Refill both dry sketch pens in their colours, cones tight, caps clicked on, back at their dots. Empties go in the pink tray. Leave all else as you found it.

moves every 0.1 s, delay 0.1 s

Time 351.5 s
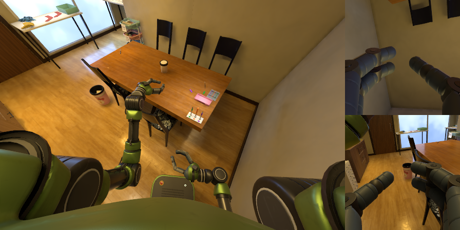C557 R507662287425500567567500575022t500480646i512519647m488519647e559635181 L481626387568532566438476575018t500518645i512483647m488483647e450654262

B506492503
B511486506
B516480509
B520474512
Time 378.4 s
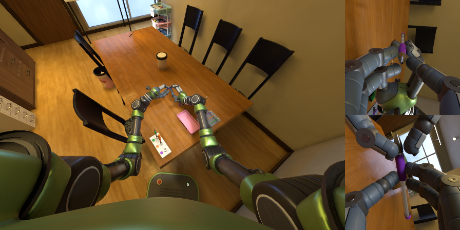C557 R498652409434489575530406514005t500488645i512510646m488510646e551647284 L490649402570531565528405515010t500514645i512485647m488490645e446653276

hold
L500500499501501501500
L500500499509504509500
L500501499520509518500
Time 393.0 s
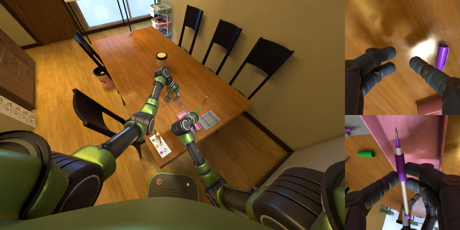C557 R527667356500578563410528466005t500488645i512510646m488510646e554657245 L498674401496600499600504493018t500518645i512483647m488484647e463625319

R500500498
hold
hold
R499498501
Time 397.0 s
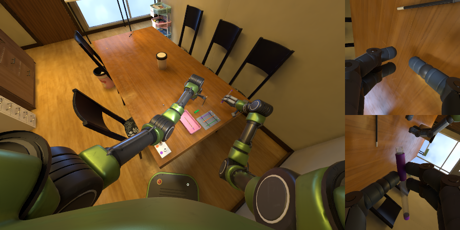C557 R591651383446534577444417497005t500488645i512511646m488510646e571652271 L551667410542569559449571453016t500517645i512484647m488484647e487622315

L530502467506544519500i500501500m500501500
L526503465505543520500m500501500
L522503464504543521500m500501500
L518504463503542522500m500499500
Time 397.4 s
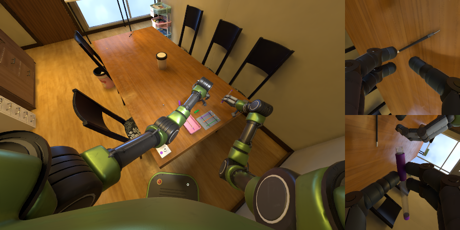C557 R591651383446534577444417497005t500488645i512511646m488510646e571652271 L562669399551577539419558491015t500517645i512485647m488485647e492622312

L514504463502542523500m500499500
L510503463501542524500
L506503464500541525500
L502501465500540526500
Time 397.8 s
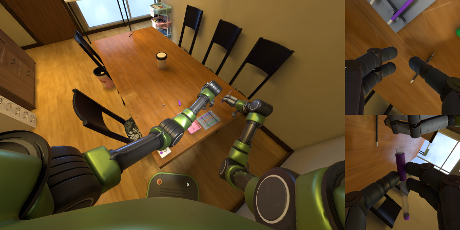C557 R591651384446534577444417497005t500488645i512511646m488510646e571652271 L566670386543589518413535535015t500517645i512485647m488484647e497621308

L498500466499539527500m500501500
Ri500487495m500487494 L494498469499537527500t500499500
L493496472499534526500
L493496479499527522500
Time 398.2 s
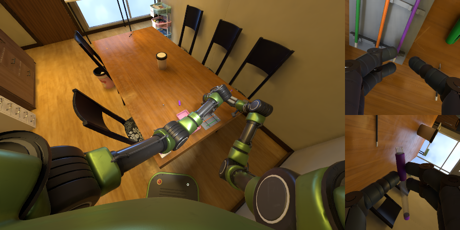C557 R590651384446534577444417497005t500488645i512511646m488510646e571652271 L565671375518598503430511570015t500517645i512485647m488485647e502620305

L494496485499520516500
L496497491499511509500
hold
L498499498500502501500
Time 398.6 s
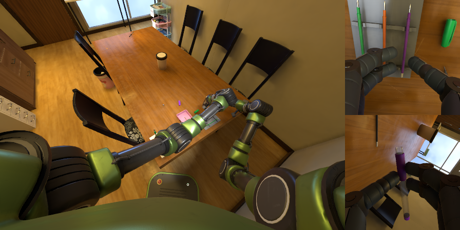C557 R590651384446534577444417497005t500488645i512511646m488510646e571652271 L563670371501600500446500584014t500516645i512485647m488485647e505619302

hold
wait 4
R498498499 L498499499
hold
hold
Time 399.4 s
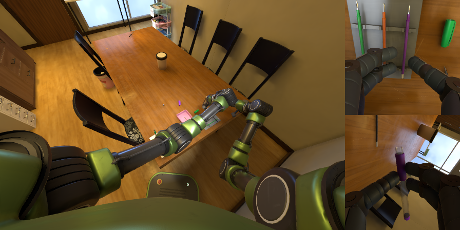C557 R590651384446534577444417497005t500488645i512511646m488510646e571652271 L563670371500600500447500585014t500516645i512485647m488485647e505619301

hold
L498502499
L498507500500499500500
L497514500
L497519501
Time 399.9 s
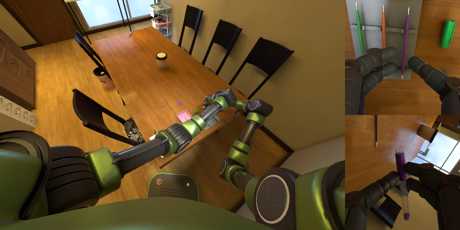C557 R590651384446534577444417497005t500488645i512511646m488510646e571652271 L563671371500600500447500585014t500516645i512485647m488485647e505620301

L496521501
L497519501500499500500
L498514500
L499508499
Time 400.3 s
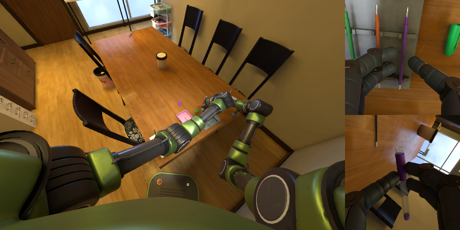C557 R590651384446534577444417497005t500488645i512511646m488510646e571652271 L562678371500600500446500584014t500516645i512485647m488485647e504620302

L499503499
hold
hold
Lt500496500i500505500m500505500
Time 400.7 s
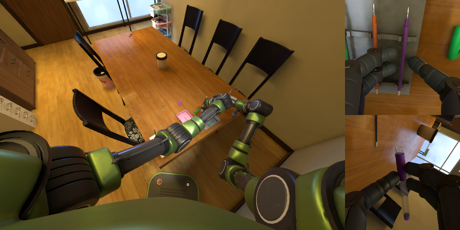C557 R590651384446534577444417497005t500488645i512511646m488510646e571652271 L562680371500600500446500584014t500516645i512485647m488485647e505619302

hold
Lt500496500i500505500m500505500
Lt500496500i500505500m500505500
Lt500496500i500505500m500505500
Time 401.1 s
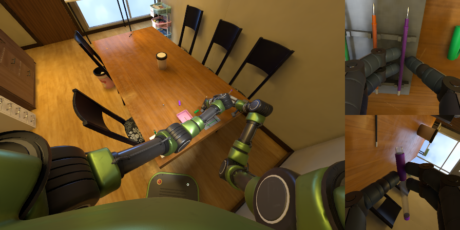C557 R590651384446534577444417497005t500488645i512511646m488510646e571652271 L562680371500600500446500584006t500512645i512489647m488490647e505619302

Lt500496500i500505500m500501500
Lt500499499i500502499m500502499
Lt500496498i500504498m500505498
Lt500495497i500504497m500506497
Lt500494498i500505498m500506498
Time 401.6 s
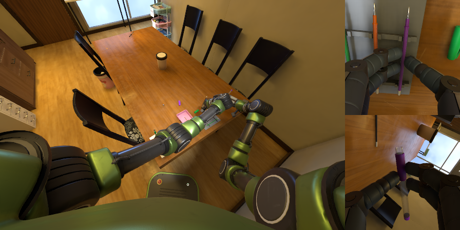C557 R590651384446534577444417497005t500488645i512511646m488510646e571652271 L562680371500600500446500584002t500511645i512491647m488491647e505619302

Lm500505498
hold
hold
L499498499
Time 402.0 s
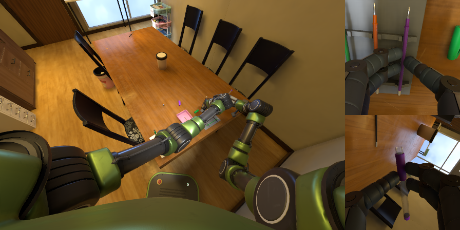C557 R590651384446534577444417497005t500488645i512511646m488510646e571652271 L562680371500600500446500584001t500510645i512492647m488492647e505619302

L499496499
L499490499
L498485500
L494479501500501501500
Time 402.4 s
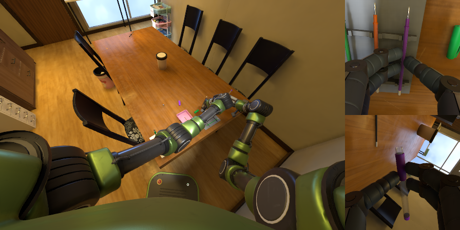C557 R590651384446534577444417497005t500488645i512511646m488510646e571652271 L562679371500600500446500584001t500510645i512492647m488492647e505619302

R497499500 L489474503500503502500
R491499501500503504500 L479470508499506504500
R482499503500507509500 L469468512499509505500
R466499505499513517500 L458466517498512507500
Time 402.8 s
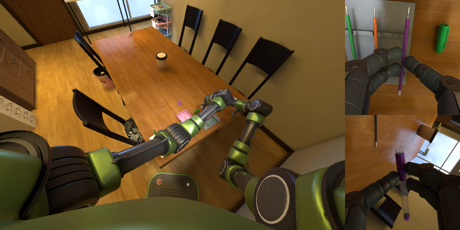C557 R590651384446534577444417498005t500488645i512511646m488510646e571652271 L559671373498600500448499586001t500510645i512492647m488492647e503621302

R452499508499518524500 L452464520498514508500
R440499510499522530500 L447462522498515509500
R434499512500525534500 L446462522499515510500
R431499512500526535500 L446462522499515510500
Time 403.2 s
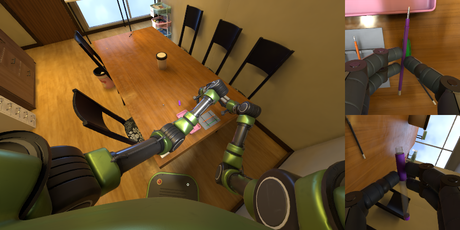C557 R576651387455522586466406507005t500488645i512511646m488510646e565654266 L545660379489599498462497592001t500510645i512492647m488492647e497624304

R432499512499526535500 L447463522499515510500
R438498510499524533500 L450465521498514509500
R446498509499520529500i500487494m500488495 L455468519499513509500
R459499506500515521500 L464474515499511507500
